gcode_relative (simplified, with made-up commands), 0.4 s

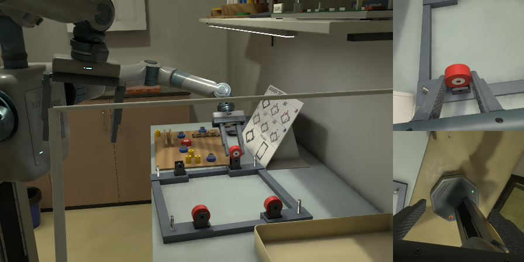R 334 -224 356, -21 0 -98, -85 -50 18, 128. L 625 422 89, 22 -60 -76, -94 -35 0, 49. Base. Camera 710 -953 594, -16 94 -29, 99 16 -3

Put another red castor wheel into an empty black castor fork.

T2 G91 G1 X-1.0 Y5.1 Z-20.1 A-10.3 B-4.0 C0.2 S38.6
M100 (base) 0.0 0.1 0.0
